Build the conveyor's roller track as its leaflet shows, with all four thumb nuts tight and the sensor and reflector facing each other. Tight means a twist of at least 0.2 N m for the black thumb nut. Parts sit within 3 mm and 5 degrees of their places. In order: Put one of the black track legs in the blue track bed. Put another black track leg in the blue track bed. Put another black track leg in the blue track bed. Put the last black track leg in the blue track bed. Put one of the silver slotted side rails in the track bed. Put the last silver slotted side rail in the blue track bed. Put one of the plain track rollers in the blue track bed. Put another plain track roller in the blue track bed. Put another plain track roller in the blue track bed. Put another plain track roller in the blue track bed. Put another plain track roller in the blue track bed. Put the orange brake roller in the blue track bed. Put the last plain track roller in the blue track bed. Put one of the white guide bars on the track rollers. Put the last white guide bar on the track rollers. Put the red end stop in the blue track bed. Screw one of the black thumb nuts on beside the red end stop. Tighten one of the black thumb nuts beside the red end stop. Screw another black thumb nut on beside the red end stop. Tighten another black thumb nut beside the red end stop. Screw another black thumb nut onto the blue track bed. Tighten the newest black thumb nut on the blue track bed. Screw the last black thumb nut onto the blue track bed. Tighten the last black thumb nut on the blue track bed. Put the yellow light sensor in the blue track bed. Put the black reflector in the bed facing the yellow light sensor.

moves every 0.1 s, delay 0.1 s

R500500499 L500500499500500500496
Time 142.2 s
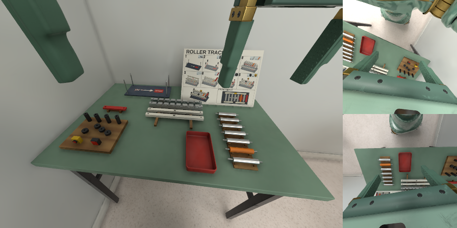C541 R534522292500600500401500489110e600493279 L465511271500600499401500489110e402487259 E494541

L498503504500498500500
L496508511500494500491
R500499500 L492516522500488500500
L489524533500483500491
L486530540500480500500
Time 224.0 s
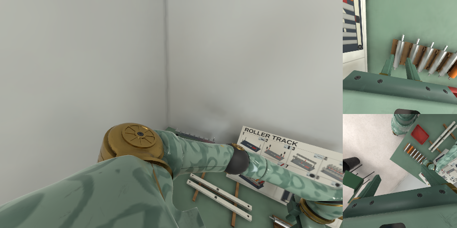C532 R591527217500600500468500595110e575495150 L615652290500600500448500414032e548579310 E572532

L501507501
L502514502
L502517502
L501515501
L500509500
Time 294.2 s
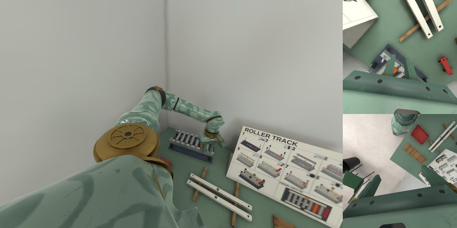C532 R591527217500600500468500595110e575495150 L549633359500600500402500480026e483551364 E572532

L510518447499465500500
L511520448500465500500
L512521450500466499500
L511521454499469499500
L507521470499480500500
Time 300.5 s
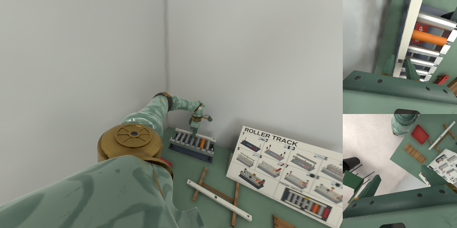C532 R591527217500600500468500595110e575495150 L540640406501600499461499408029e490556363 E572532

hold
hold
hold
L499491500
L498480498
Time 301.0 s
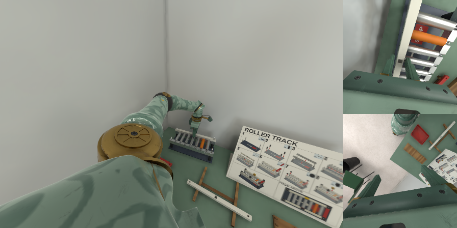C532 R591527217500600500468500595110e575495150 L540640406501600499461499408029e490556363 E572532

L496470485500501500500
L494466470
L491468458500502500500
L490472451500502501500
L490475449500502501500
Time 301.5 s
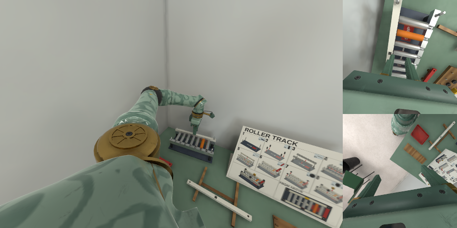C532 R591527217500600500468500595110e575495150 L538626395501600499459500409029e476549364 E572532

L491477452500502501500
L492482462
L494488474499501501500
L497494486
hold
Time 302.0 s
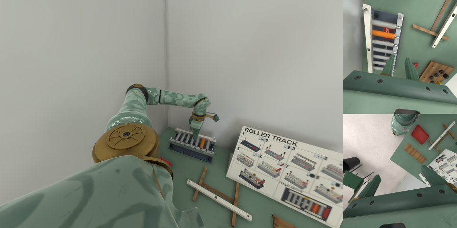C532 R591527217500600500468500595110e575495150 L534616373500600500456500410029e464547363 E572532

hold
hold
hold
B504492498
B510478495
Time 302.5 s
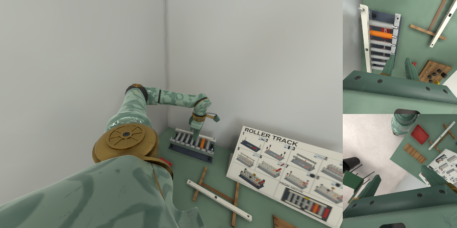C532 R591527217500600500468500595110e575495150 L534616372500600499456499410029e464547363 E572532

B515464492
B519455491
B520453490
B518458491
B514468493
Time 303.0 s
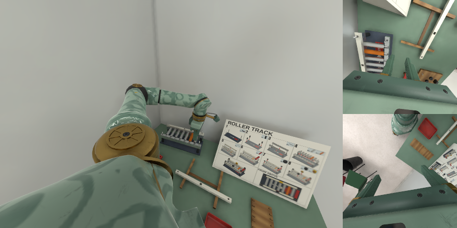C532 R591527217500600500468500595110e574495151 L533615372499600499456499410029e463547363 E572532

B508483497
hold
hold
hold
hold
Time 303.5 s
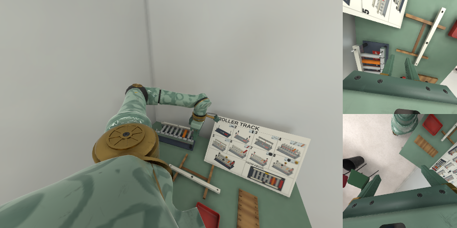C532 R591527217500600500468501595110e576495150 L534616372500600499456499410029e464547362 E572532

hold
hold
hold
R499501500 L499501500
R501507499e501506500 L500507499e501507500
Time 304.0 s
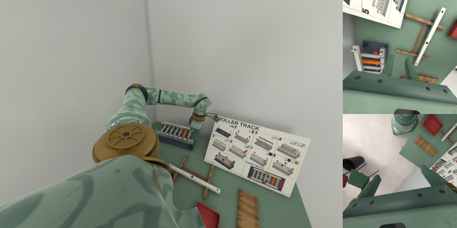C532 R591527217500600500468501595110e575495150 L534616372500600499456499410029e464547362 E572532

R502515499e502514500 L500516499e501515501
R501520500e503520500 L500521499e501520501
R500519501e503520500 L500520500499500500500e500520501
R498513500e502515500 L499514500e500514500
Le498506500
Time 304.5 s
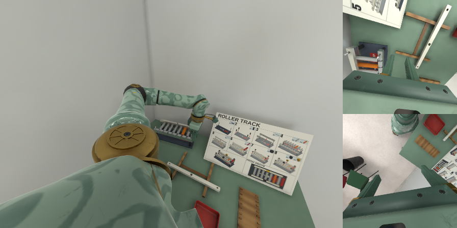C532 R589527217500600500468501595110e574495149 L531616371499600499456499410029e462547362 E572532

Le499500500
hold
hold
hold
L498505491
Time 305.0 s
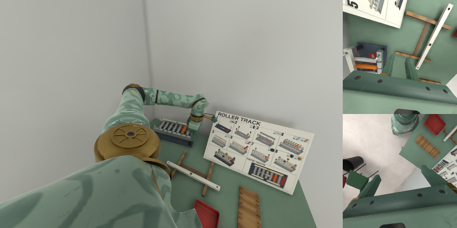C532 R588527216500600500468500595110e574494149 L531616371499600499456498410029e461547362 E572532

R499500499 L496510482
L494518470501501499500
L492525460501502500500
L491528454500502500500
L491529453500502500500
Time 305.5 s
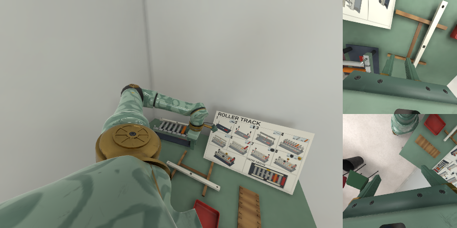C532 R588527216500600500468500595110e574495149 L528624359499600500455500411029e460547362 E572532

L491530454500502499500
L492530458500502499500
L495527473
L498522490
L500512499499500500500
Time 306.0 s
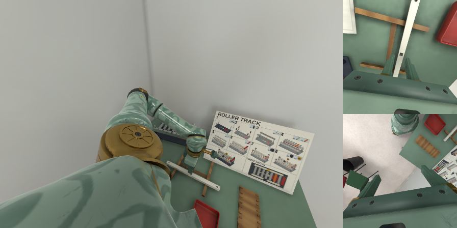C532 R588527216500600500468500595110e574495149 L525639338500600501452500412029e466552363 E572532

L500504500
hold
hold
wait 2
L500499500
L501499499
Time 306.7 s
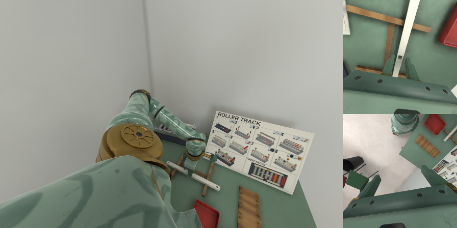C532 R588527216500600500468500595110e574495149 L524643338500600500452500412029e467553363 E572532

hold
hold
hold
L499505500
L499510500
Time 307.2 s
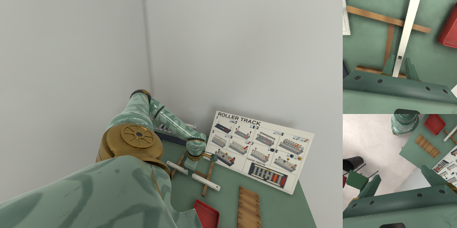C532 R588527216500600500468500595110e574495149 L525643337500600500452500412029e467553363 E572532

L499513500
L499512500
hold
hold
L500500499
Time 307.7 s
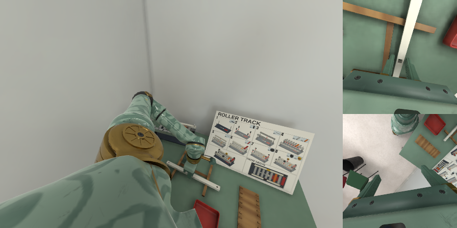C532 R588527216500600500468500595110e574495149 L524648338500600500452500412029e469555363 E572532

L500500499500500500471
hold
hold
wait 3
L500489500
L499478502
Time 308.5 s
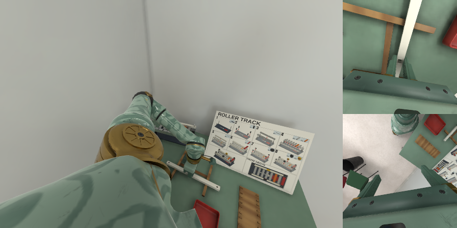C532 R588527216500600500468500595110e574495149 L525648337500600500452500412017e469555363 E572532

L495468511500499500500
L491463522
L486468536500498500500
L482478547500497501500
L481483552500497501500e472489491
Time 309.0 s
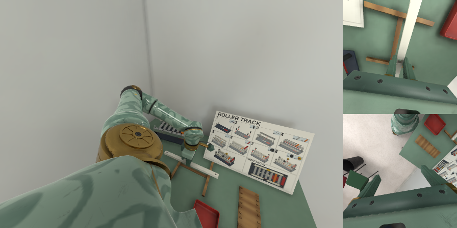C532 R588527216500600500468500595110e574495149 L521633346500600500453500411017e458547361 E572532

L481483553501497500500e475494490
L480483552501496500500
L480483552501496500500
L480483552500497500500
L481483552500497500500
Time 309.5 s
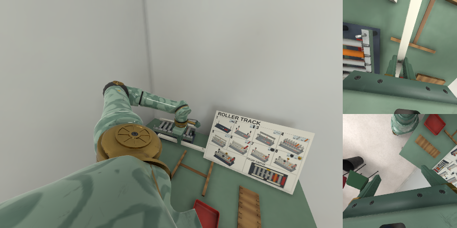C532 R588526216500600500468500595110e574494149 L511623374500600500459500409017e446542356 E572532

L481483552501497501500
L482485550501497501500
L485494539501498500500
L490504527
L495508514501499500500
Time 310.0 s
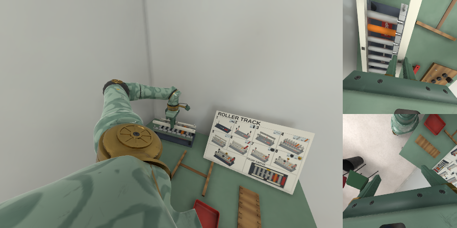C532 R588526216500600500468500595110e574494149 L501616400500600499464499407017e447541356 E572532

L499507504
hold
hold
hold
hold
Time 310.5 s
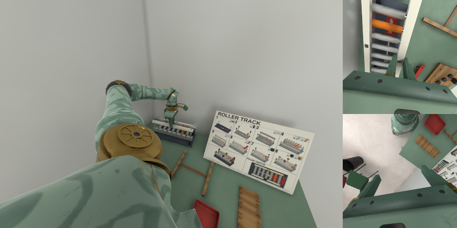C532 R588526216500600500468500595110e574494149 L499619403500600500465500406017e449542357 E572532

hold
hold
L500500499
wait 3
L500504499
L501509499499500499500
L501511499
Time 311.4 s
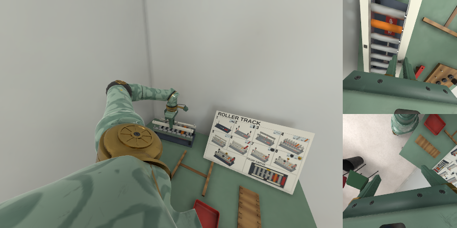C532 R588526216500600500468500595110e574494149 L500620403500600500465500406017e449542357 E572532

L501510500
L500510500
L500510500
L500510499
L500510499
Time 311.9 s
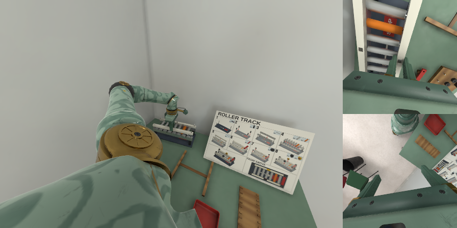C532 R588526216500600500468500595110e574494149 L500626403501600499465500406017e451543358 E572532

L500513499
L500516499
L500509499
hold
hold
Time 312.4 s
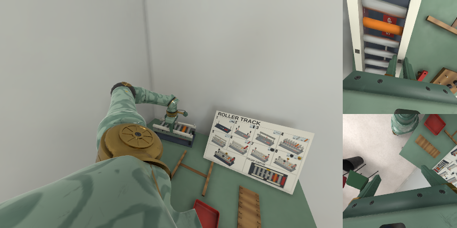C532 R588527216500600500468500595110e574494149 L500629404501600500465500406017e452544359 E572532

hold
L500503499498500498500
L501501499497500497500
L501500499498500497500
hold
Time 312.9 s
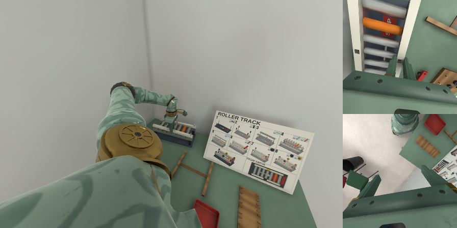C532 R588526216500600500468500595110e574494149 L500629403503600498465499406017e452544359 E572532

hold
L499500500
L499500499
L500500499
hold
L501500500
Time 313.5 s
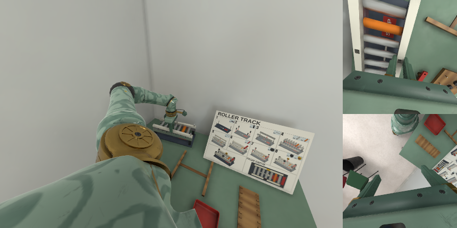C532 R588526216500600500468500595110e574494149 L500629403504600498465499406017e451544358 E572532

hold
L500500500500501499500
L500500499500500499500
L500500499499498500500
L500499499500499501500
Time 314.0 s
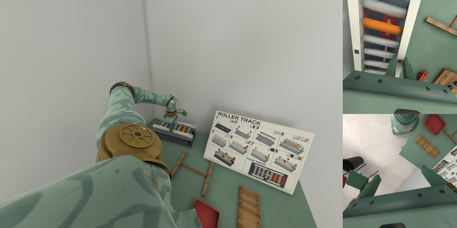C532 R588526216500600500468501595110e574494149 L500629403505600498465499407017e451544358 E572532

L500499499500500500500
hold
hold
L500502500
L500504500
hold
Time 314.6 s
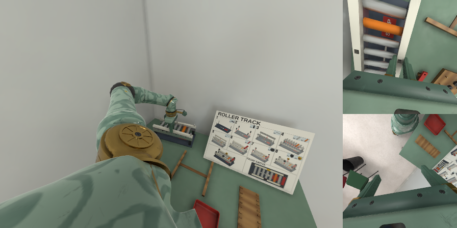C532 R588526216500600500468500595110e574494149 L500630403505600497465499406017e452544359 E572532

hold
hold
L500501500501500501512
hold
hold
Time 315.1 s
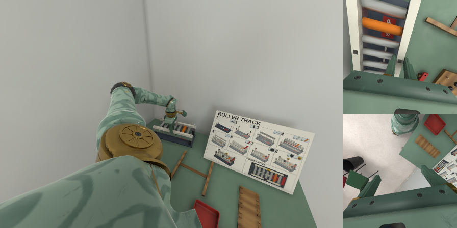C532 R588526216500600500468500595110e574494149 L500631403505600497465499406030e452544359 E572532

L500500500
hold
hold
L500492500
L498483499
L487475494500501500500
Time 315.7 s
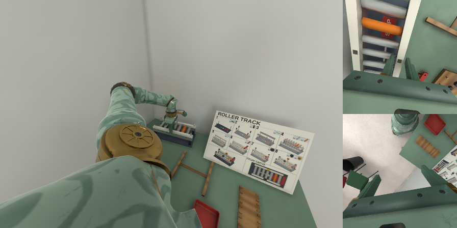C532 R588526216500600500468500595110e574494149 L500629403504600498465499406029e451544359 E572532

L474473489500502501500
R499499499 L462486484500503501500
L455504481501504501503e468489480
L453516481501504502500
L455520481500504501500
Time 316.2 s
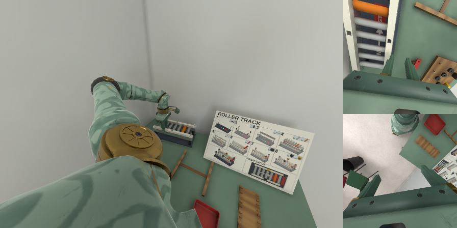C532 R588526216500600500468500595110e574494149 L485622397503600499461500408033e438537351 E572532

L456523481500504501500
L457524481500504501504
L459525482500504501500e484501486
L463525485501504501500e487506489
L477524491e494506495
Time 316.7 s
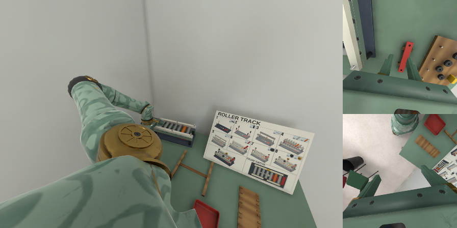C532 R588526216500600500468500595110e574494149 L462635387501600499454500411036e427535342 E572532

L491519496e502508503
L499511499e503506504
L500503500500500501500e501504502
L500500500e501501501
hold
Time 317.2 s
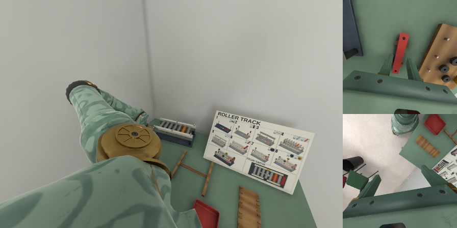C532 R588526216500600500468501595110e574494149 L456643384500600500452500412036e426538342 E572532

hold
hold
hold
L500505500
L500511501
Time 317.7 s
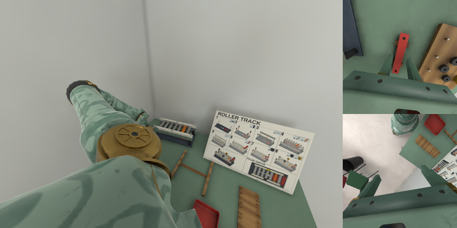C532 R588526216500600500468500595110e574494149 L456643384500600500452500412036e427538342 E572532

L500513501
L500512501
L500507501
L500502500
hold
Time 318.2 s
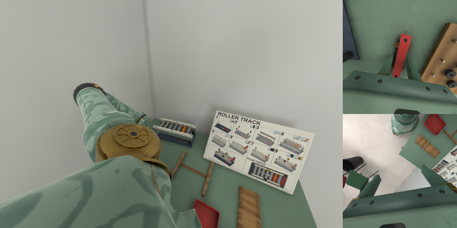C532 R588526216500600500468500595110e574494149 L456648385500600500452500412036e429541344 E572532

hold
hold
L500500500500500500464
hold
hold
hold
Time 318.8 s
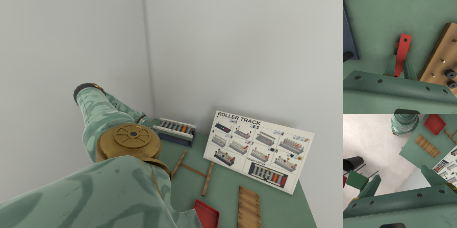C532 R588526216500600500468500595110e574494149 L456649385500600500452500412021e429541345 E572532

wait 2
L500490500
L502479500500498500500
L514470503500490500500
L529466506500482500500e502492501
L540466509500476500500e507496506
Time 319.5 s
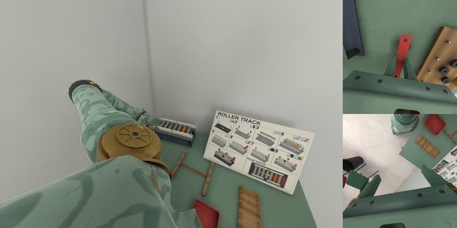C532 R588526216500600500468501595110e574494149 L459641385500600500457500409021e428537343 E572532

L546469511500472499500e513499511
L548471511500470500500e517502514
L549472511500470500500
L550474511500470499500
L551477512500469499500
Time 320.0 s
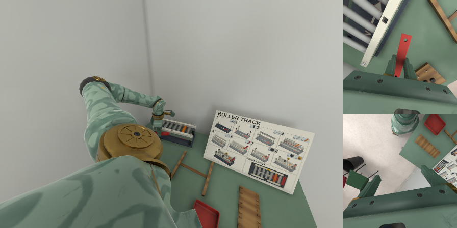C532 R588526216500600500468501595110e574494149 L482624391500600500507500400021e435536349 E572532

L552482512500467500500
L553487512500467500500
L555492512500467500500
L555495513501466500500
L555498513501466500500
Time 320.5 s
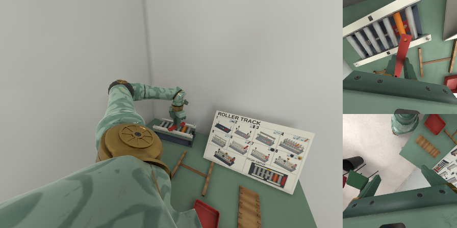C532 R588526216500600500468501595110e574494149 L511616398500600499562499422021e453543359 E572532

L553500512501467500500
L541507509501474500500
L526512506501484500500
L512511503501492499500e514503501
L503507502
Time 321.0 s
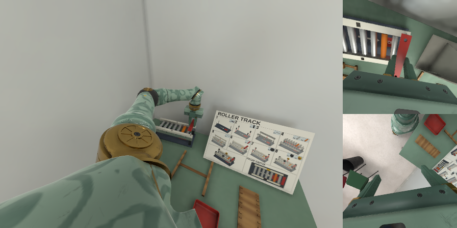C532 R588526216500600500468501595110e573494149 L534618403499600499593500462021e475552364 E572532

L499503500
hold
hold
L500499500
L500500500
L500504500
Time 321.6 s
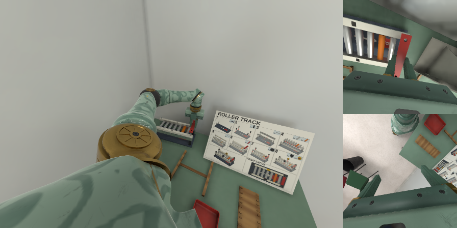C532 R588526216500600500468500595110e574494149 L535620404500600500593500464021e477552364 E572532

L500508501
L500510501
L500510500
L500509499
L500509500
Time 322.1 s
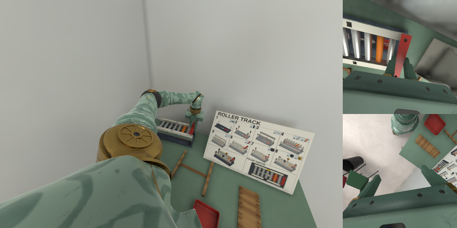C532 R588526216500600500468500595110e574494149 L535624404500600500593500464021e478554364 E572532

L500508500
L500508500
L500507500
hold
hold
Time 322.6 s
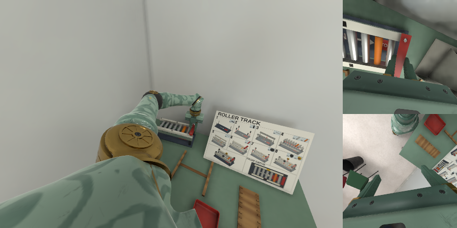C532 R588526216500600500468500595110e574494149 L536627405500600500593500465021e479555364 E572532

L500503500502501500500
L500501500504501499500
L500500501504501498500
hold
L500500500
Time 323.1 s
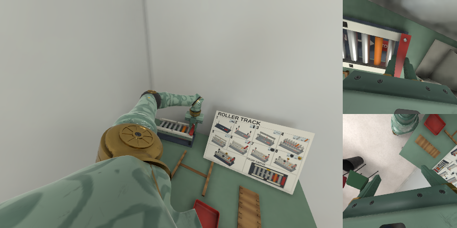C532 R588526216500600500468500595110e574494149 L535627404501600503593500464021e477554364 E572532

L500500499
hold
L501500499
L500500500500500500500
L499499500
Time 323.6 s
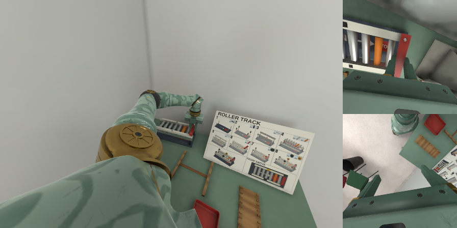C532 R588526216500600500468501595110e574494149 L535628404501600504593500464021e477554364 E572532

L499499500500502500500
L500499500500503500500
L500500500500499500500
L501500500500496500500
L500499499500498500500
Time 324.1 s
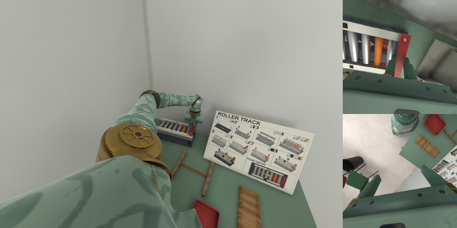C532 R588526216500600500468500595110e574494149 L535628404501600504593500463021e477554364 E572532

L500499499500501500500
hold
hold
L500502500
L500503500
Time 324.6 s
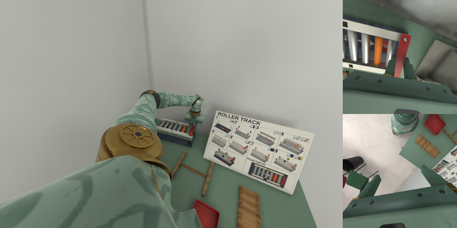C532 R588526216500600500468500595110e574494149 L535628404501600504593501464021e477554364 E572532

L500503499
hold
hold
hold
L500501500500501499500
L500500500502501499500
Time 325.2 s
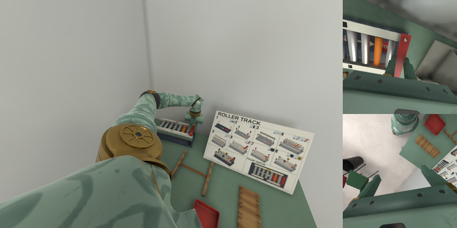C532 R588526216500600500468500595110e574494149 L535628404502600505593500464021e477554364 E572532

hold
L501499501
L500499499
L500499498
hold
